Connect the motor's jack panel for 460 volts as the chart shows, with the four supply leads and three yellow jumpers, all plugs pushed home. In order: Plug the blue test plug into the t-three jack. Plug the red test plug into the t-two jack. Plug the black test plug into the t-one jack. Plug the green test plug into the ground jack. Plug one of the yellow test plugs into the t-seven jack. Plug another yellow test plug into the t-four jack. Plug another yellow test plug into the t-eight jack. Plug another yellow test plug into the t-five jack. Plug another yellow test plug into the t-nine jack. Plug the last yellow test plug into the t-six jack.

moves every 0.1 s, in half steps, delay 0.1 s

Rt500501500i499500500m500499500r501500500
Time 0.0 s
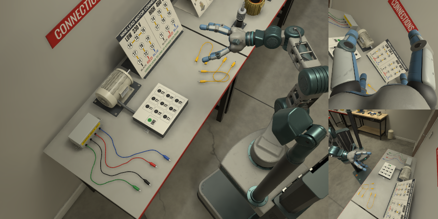C562 R535779476407530519519499598160t500407658i593500658m500593658r407500658e623750407

R506508488512496488500t500512500i488500500m500488500r512500500
R516518470530488472500
R524528452544480456500t500511499i489500499m500489499r511500499
R530538442552472444500t500510499i490500499m500490499r510500499
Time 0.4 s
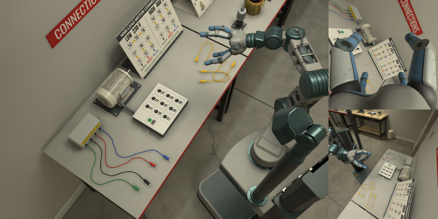C562 R538782472410540519512482598146t500418658i583500658m500583658r417500658e624750404

R532542436554462440500t500511500i489500500m500489500r511500500
R532544434552456438500t500513500i488500500m500488500r512500500
R532544434548452438500t500513500i488500500m500488500r512500500
R530542432542448438500t500512500i488500500m500488500r512500500
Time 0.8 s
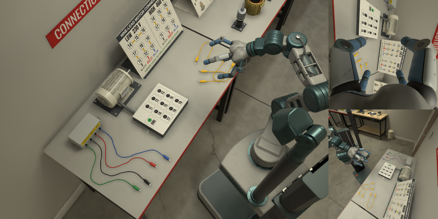C562 R544791460426565518477451584124t500429657i572500658m500572658r428500658e626754393

R528538440534450444500t500512500i488500500m500488500r512500500
R522534452524456454500t500512500i488500500m500488500r512500500
R514522470514470470500t500512500i488500500m500488500r512500500
R504510488504486486500t500512500i488500500m500488500r512500500
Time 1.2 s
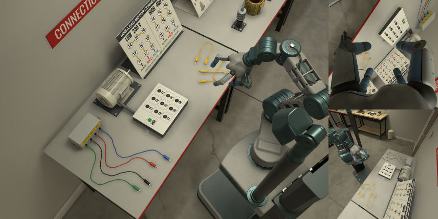C562 R551800447452586515429452551091t500447657i557500658m500557658r443500658e628759389

Rt500512500i488500500m500488500r512500500
Rt500512500i488500500m500488500r512500500
Rt500512500i488500500m500488500r512500500
Rt500512500i487500500m500487500r513500500
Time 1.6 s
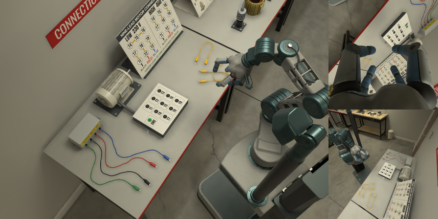C562 R551801446455588514426454549062t500462657i543500658m500543658r457500658e628759390

Rt500505500i487500500m500487500r513500500
Rt500505500i494500500m500494500r506500500
Ri494500500m500494500r506500500
Rt500505499i494500498m500494498r506500498
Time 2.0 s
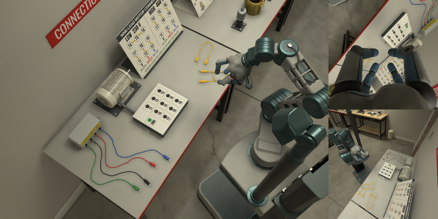C562 R551801446455588514426454549041t500471658i531500658m500531658r469500658e628759390

Rt500501499i498500499m500498499r502500499 B500500501
Rt500501500i499500500m500499500r501500500 B502500510
Rt500499501 B504500525
R498500500 B507500541
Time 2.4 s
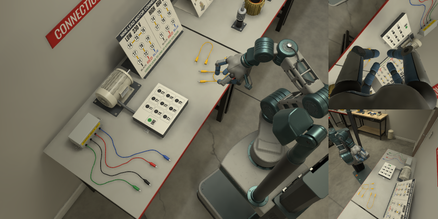C562 R550801445454588513425454547036t500473657i528500657m500528657r472500657e627759391

R498500498 B509500554
B511501562
B512501567
B512501566
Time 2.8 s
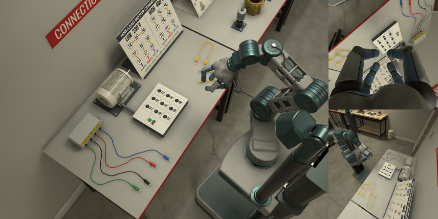C562 R534801437453588505418454534036t500472658i528500657m500528657r472500657e621759396

B511501562
B509501554
B507500543
B505500529
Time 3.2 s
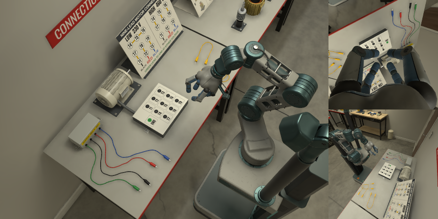C562 R519801426453588496413454518036t500472658i528500657m500528657r472500657e611759402

B503500513
R502500502 B508500502
B520500498
B535500498
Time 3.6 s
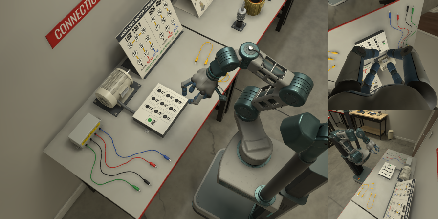C562 R515800424452588495413454515036t500472658i528500657m500528657r472500657e607759404

B546500499
B550500499
B548500499
B540500499
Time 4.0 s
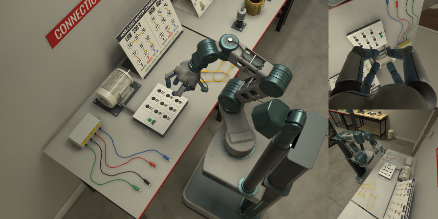C562 R497801435453588495413454515036t500472658i528500657m500528657r472500657e591759413

B527500499
B512500499
B506500491
B507500480
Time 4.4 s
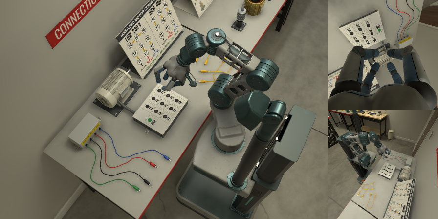C562 R488801440453588495413454515036t500472658i528500657m500528657r472500657e580759419

B509500474
B506500483
hold
hold
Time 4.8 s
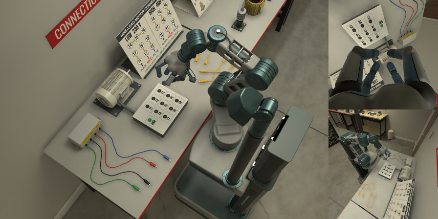C562 R489801447453588498414454520036t500472658i528500657m500528657r472500657e580759420

hold
hold
hold
R498514486496478498500
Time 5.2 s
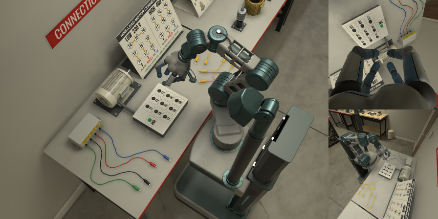C562 R489801446452588498414454520036t500472658i528500657m500528657r472500657e580759420

R494532470494452496500
R494548458494430498500
R492558446492412502500
R492564440494404508500
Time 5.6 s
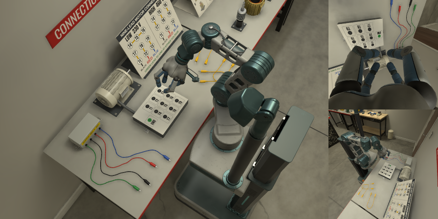C562 R488808439459588477411455487036t500472658i528500657m500528657r472500657e575754425

R492566440494400512500
R492566438496400518500
R492568438498402524500
R494568436498404528500
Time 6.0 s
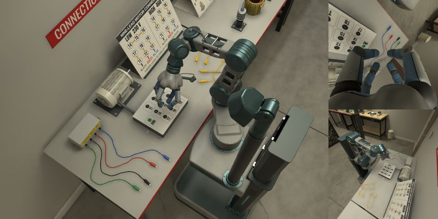C562 R486822425478584450448446434036t500472658i528500657m500528657r472500657e561750436

R496566434498402530500
R494566432498402530500
R494566430496404530500
R494566430494404530500
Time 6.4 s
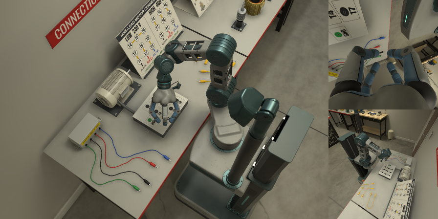C562 R486837410501580440516440421036t500472658i528500657m500528657r472500657e543750443

R496566430492404530500
R496566430488404528500
R498568432484404526500
R498566436482408522500
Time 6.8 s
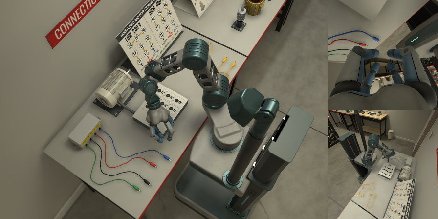C562 R486851395528578444573445460036t500472658i528500657m500528657r472500657e519755442

R500562440480414516500
R502550452482430510500
R502538466486450506500
R502520484492476504500
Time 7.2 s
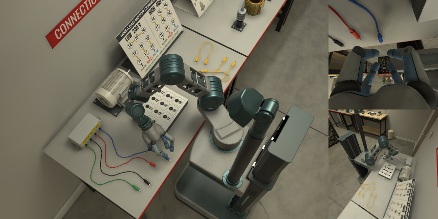C562 R486864384550575457586451515036t500472658i528500657m500528657r472500657e496765432

hold
R500500502500500500500
R500498500500500500500
hold
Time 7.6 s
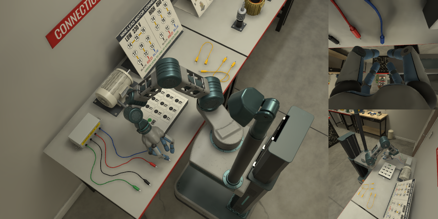C562 R486865383553574458585452523036t500472658i528500657m500528657r472500657e492767430

R500504500
R500524498
R498546496500502500500
R498552498e482534498
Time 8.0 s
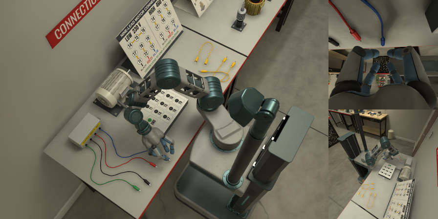C562 R486869382552574458585453523036t500472658i528500657m500528657r472500657e491768429

R500546500t500501500e488530500
R502530500t500505498i494500498m500494498r506500498e492518498
R500516498t500505500i495500500m500495500r505500500e494506496
R498508500t500504500
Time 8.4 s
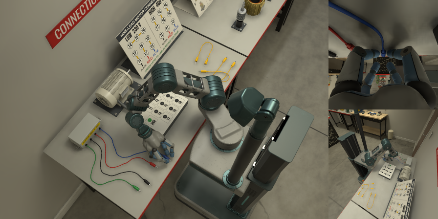C562 R486877382552574458585452522031t500475657i525500657m500525657r475500657e488774429

Rt500501500i499500500m500498500r502500500
R500506500t500505498i492500497m500491496r509500496
R500508500t500510495i485500493m500484492r516500492
R500508500t500510496i484500493m500484492r516500492
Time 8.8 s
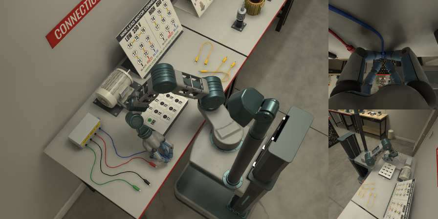C562 R486878382552574458585453522020t500480656i520500656m500519655r481500655e487775428

hold
Rm500495498r505500498
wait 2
R488482508508498494500
R474460520516496488500
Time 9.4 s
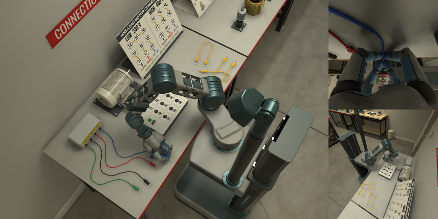C562 R486878382552574458585452522010t500482655i518500655m500511652r489500652e487775428

R466446544520494482500
R468444568524494476500
R470448584526494472500
R472458588526494472500
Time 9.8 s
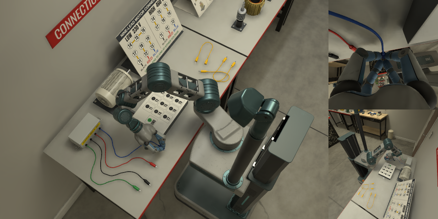C562 R479867394564572472577438516010t500482656i518500656m500511652r489500652e483773429

R476484580522494474500
R480508568516496476500
R490522546
R500524522504498494500
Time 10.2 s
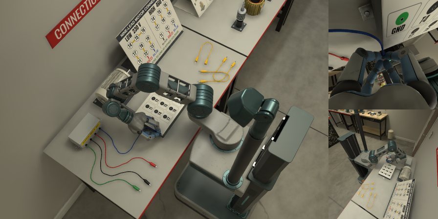C562 R475864409576562482564424509010t500482656i518500656m500511652r489500652e472779432

R506514508
Rt500506497i490500495m500498499r502500499
Rt500502499i495500498m500503502r497500502
Rt500501499i497500498m500505502r495500502
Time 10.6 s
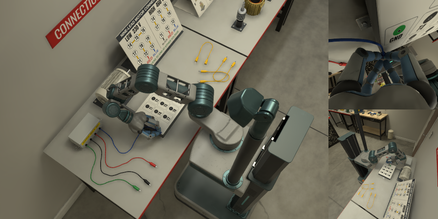C562 R475867411577562483563423508010t500482656i518500656m500511652r489500652e470782433

hold
Rt500502499i496500498
Rt500501500i498500499m500503501r497500501
R500500502t500500501i499500500m500504502r496500502
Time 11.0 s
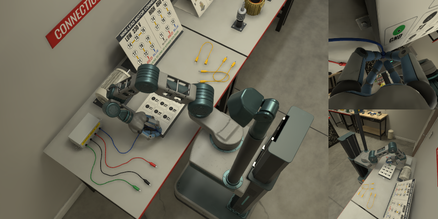C562 R475867411577562483563423508016t500480656i519500656m500515654r485500654e470782433

R500502502
R502506502i499500500
R502508502
R502508502i499500500
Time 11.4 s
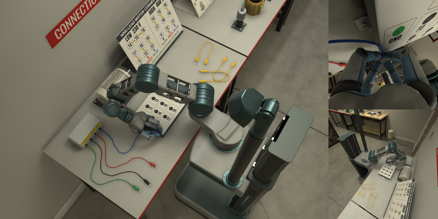C562 R476867412577562484563423508019t500480657i520500656m500519656r481500656e471782434

Rt500499500i500500499m500502501r498500501
R500506500i501500500
Rt500499500
Rm500502500r498500500
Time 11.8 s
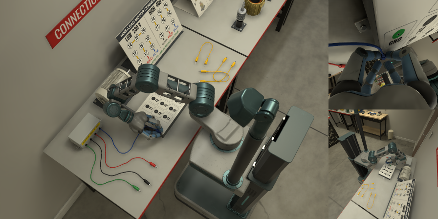C562 R476868412577562484563423508022t500479657i521500656m500520656r480500656e471783434

hold
R498498498t500504498i494500498m500495497r505500497
R498494496t500511495i484500493m500484493r516500493
R498486496504504506500t500515492i477500488m500478488r522500488
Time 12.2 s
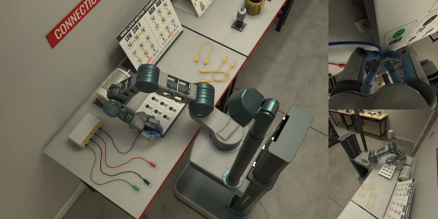C562 R476868412577562483563423508020t500480656i520500656m500519655r481500655e471783434

R498474496512510516500t500509496i487500494m500490495r510500495
R498468502520516526500t500505498i492500496m500500501r500500501
R500468514526520532500m500501500r499500500
R502472528532524536500t500507497i490500495m500498499r502500499
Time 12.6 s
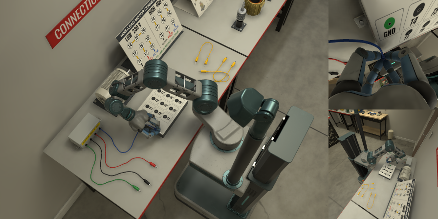C562 R475863412566573485573432494011t500481656i519500656m500511652r489500652e479776434

R504478540532524536500t500509496i486500494m500494497r506500497
R506484550534522536500t500511494i484500491m500492495r508500495e626466502
R506488558536522536500t500512494i481500490m500490494r510500494
R508488564538520536500t500514492i479500487m500488492r512500492
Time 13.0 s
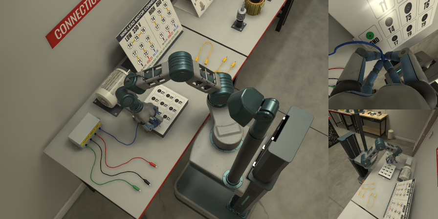C562 R475860422543590496584458466010t500481656i518500655m500510652r490500652e505767437

R508488572540518534500t500515492i476500486m500486491r514500491
R506488578542516532500
R506490580544514532500
R508494580548512530500
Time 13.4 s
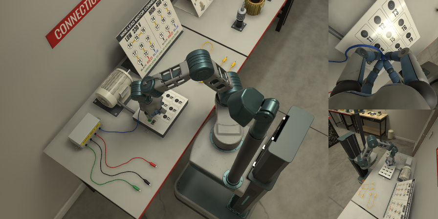C562 R476857438521596517584491447009t500482655i518500655m500509651r491500651e523761434

R506500580550512528500
R504508576550510526500
R504518572550508524500t500516492i476500486m500486491r514500491
R504524562546506522500
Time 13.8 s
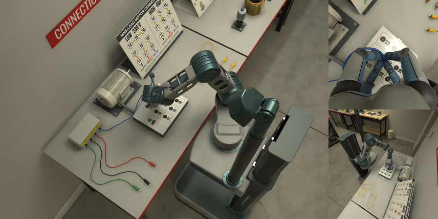C562 R477857453507589544578523442009t500482655i518500655m500509651r491500651e528758430

R502526548538504516500
R502520530526502510500
R500512512
Rt500514493i479500488m500488493r512500493
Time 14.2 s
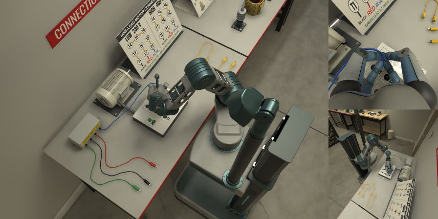C562 R477861465499574567572547449008t500482655i518500655m500509651r491500651e523762425

Rt500510495i483500492m500493497r507500497
hold
R500504510502502502500t500511495i483500491
R498508526502506506500
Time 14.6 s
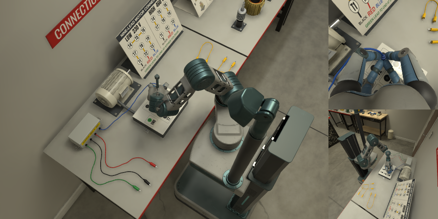C562 R477862465498574567572548449009t500482656i518500656m500510652r490500652e522763424

R496512528500506506500
R498512516t500513494i481500490m500490494r510500494
R500510504500500502500t500514493i478500488m500488493r513500493
R502508500t500516491i475500485m500485490r515500490
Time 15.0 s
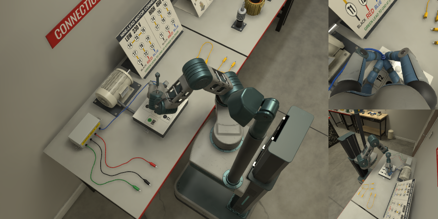C562 R477864469498573568569550448009t500482656i518500656m500510652r490500652e520764426

R502508500t500517491i474500485m500484490r516500490
R500510500
R500508500
hold
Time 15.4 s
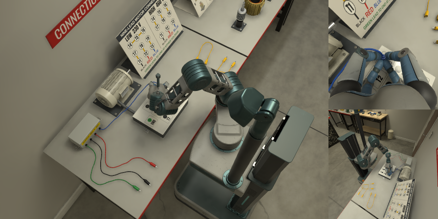C562 R477866469498573568569550448008t500482656i518500656m500509652r491500652e520765425

hold
R498506500496500500500t500520489i470500481m500480486r520500486
R498510502494500500500t500522487i467500477m500477483r523500483
R500514502490500500500t500523486i466500476r523500482
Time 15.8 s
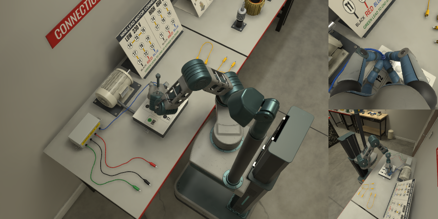C562 R477866469498574567569550447008t500482656i518500656m500509652r491500652e519765426

R500514502488500500500m500476482r523500482
R500516500486500500500
R498518500488500500500
R500516500492500500500
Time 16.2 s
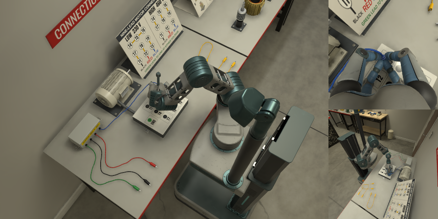C562 R477868470498578562568547444007t500483655i518500655m500509652r491500652e521764428

hold
hold
R500506500
R500500500t500522488i467500478m500478484r522500484
Rt500515491i475500485m500486490r514500490
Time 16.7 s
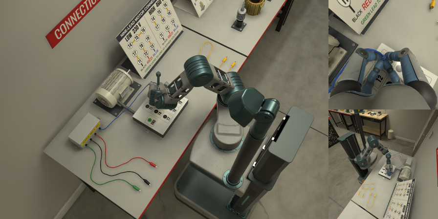C562 R477868470498580560568545443007t500483655i518500655m500509652r491500651e521764429

Rt500503498i492500496m500502500r498500500
Rt500494501i505500501m500514505r486500505
Rt500493502i507500502m500515506r485500506
Rt500493502i507500502m500514505r487500505
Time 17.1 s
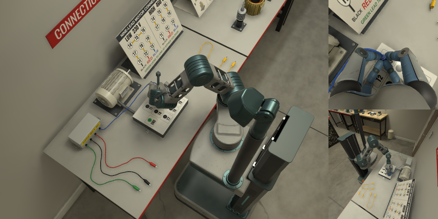C562 R477868469498580560568545442012t500480656i519500656m500512652r488500652e522764429

R500502500t500494502i506500502m500516506r485500506
R500496494t500494502i503500501m500518506r483500506
R502486482t500494501i502500500m500520506r481500506
R508476462m500520506r481500505
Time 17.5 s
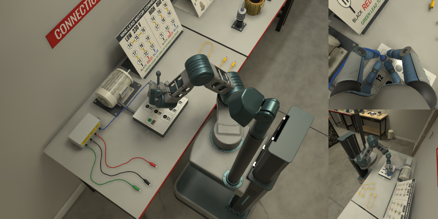C562 R477867469498580560568545442025t500474658i526500658m500518654r482500655e523763429

R516466444t500496500m500517504r485500503
R524458440t500499500m500506501r498500500
R530456448t500502500m500495499r506500499
R522472472t500503499m500491498r508500498
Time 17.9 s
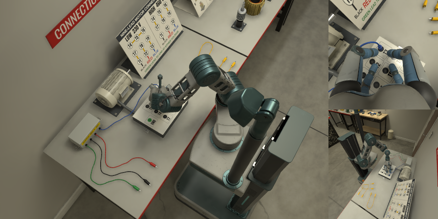C562 R479862460498580560568545442049t500469658i527500658m500537660r464500660e528759426

R508490492t500503499m500492498r506500498
hold
Rm500497499
R500500494498500498500r501500500
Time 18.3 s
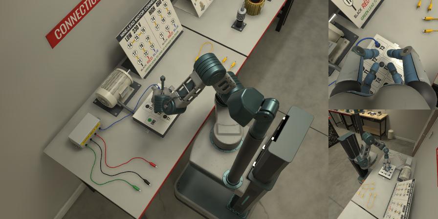C562 R483857455498580560568545442038t500472657i527500658m500529658r471500657e532757426

R496502474488496492500m500499500
R490504448476490484500
R484506422462484478500
R480508406454478474500
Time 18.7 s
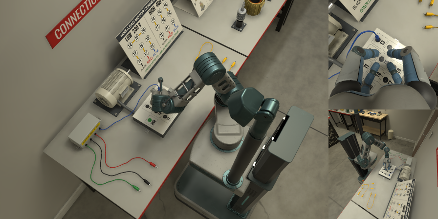C562 R482857449501585552573535441036t500472657i527500658m500528657r472500657e531757427

R480508400450476472500
R480508398450474472500
R480508398448474474500
R480510398448474476500
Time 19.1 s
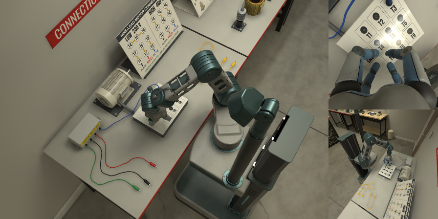C562 R478859428512597522586501449036t500472657i527500658m500528658r472500657e527757429

R480510400446472476500
R482510398446472478500e420542512
R482512400446474480500e410550512
R484514400446474480500e398550504
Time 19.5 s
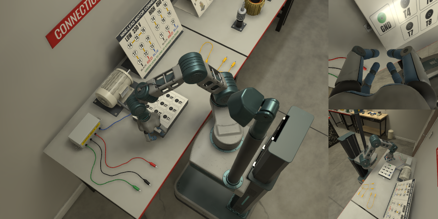C562 R474861408526596494591474469036t500472657i527500658m500528658r472500657e514763431

R484514400446474482500
R484514402448476482500
R488512416456480486500
R490510438466486490500
